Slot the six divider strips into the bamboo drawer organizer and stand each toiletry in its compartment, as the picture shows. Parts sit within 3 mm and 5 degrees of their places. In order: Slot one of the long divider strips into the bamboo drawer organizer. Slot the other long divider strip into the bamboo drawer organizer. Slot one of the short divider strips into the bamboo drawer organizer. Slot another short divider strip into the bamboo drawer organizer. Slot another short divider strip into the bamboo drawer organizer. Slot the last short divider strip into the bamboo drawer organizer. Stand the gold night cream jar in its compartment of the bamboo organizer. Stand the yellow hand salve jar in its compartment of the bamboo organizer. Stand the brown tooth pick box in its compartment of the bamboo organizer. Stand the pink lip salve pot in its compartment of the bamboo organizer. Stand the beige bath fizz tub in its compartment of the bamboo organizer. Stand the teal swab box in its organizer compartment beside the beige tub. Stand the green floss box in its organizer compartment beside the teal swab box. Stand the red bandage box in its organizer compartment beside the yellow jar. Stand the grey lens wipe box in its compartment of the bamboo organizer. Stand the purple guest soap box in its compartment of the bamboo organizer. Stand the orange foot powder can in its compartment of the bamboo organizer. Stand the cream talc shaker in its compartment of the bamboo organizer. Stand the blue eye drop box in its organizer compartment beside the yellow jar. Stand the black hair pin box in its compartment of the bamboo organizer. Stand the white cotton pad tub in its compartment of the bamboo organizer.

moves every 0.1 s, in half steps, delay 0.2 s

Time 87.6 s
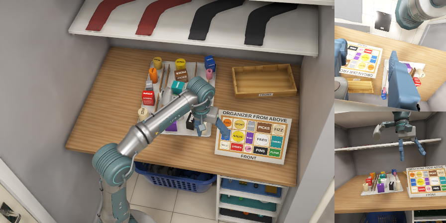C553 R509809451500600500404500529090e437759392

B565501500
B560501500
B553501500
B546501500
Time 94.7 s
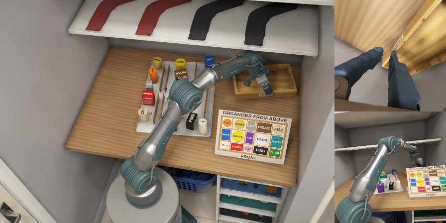C553 R593861545540591508484499599019e495788480

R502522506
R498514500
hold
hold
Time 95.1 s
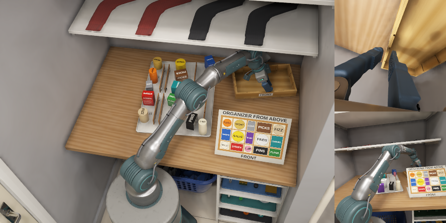C553 R596866552542591500499500600019e498798488

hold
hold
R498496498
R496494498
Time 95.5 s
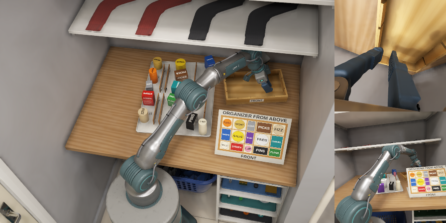C553 R596867552542591501499500600019e498798488

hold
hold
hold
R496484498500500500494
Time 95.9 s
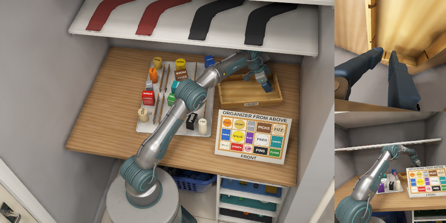C553 R596867552542591501499500600019e498798488

R494474498
R482474502500494498500
R464484508500484498500
R438488516500472496500
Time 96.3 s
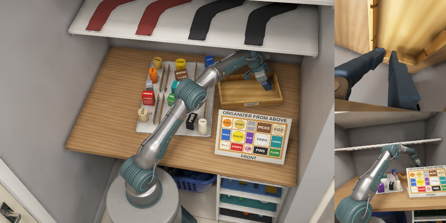C553 R595864551542591501499500600013e498797488

R414492522500462496500
R392492529500454496500
R379494533503448496500
R375496536503444497500
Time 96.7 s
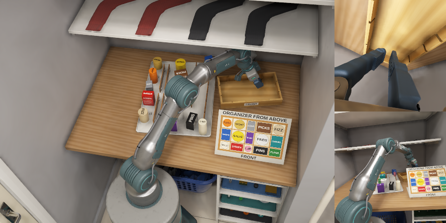C553 R582862556544589510477500597013e489787484

R374496535501444498500
R372496536501444498500
R372498536503446499500
R372498534503446500500
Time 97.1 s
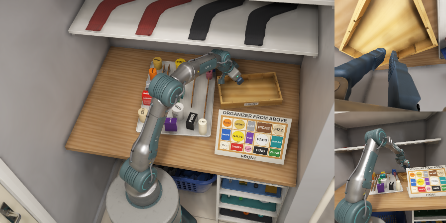C553 R556862563539588527441501581013e475775477

R372498536503444500500
R371498538503444500500
R374498537504446499500
R382498534504450500500
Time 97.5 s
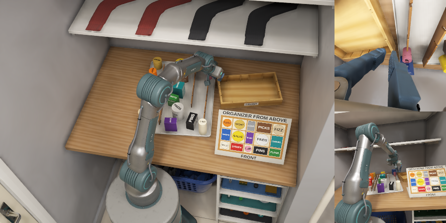C553 R530862571527587542414501552013e465769472

R397500528505456502500
R423504521505466503500
R448508514502478502500
R473514509502488502500
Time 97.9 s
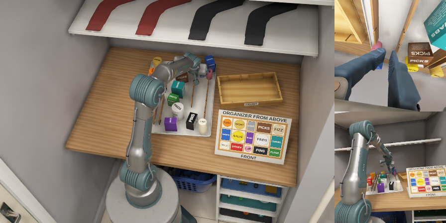C553 R507863577512585551402501521013e458766469

R488518504
R498514500
R500504498
hold
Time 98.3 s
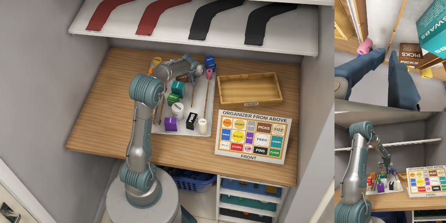C553 R502866579508585553401501513013e458766471

hold
R500506500
R500516500
R500526500
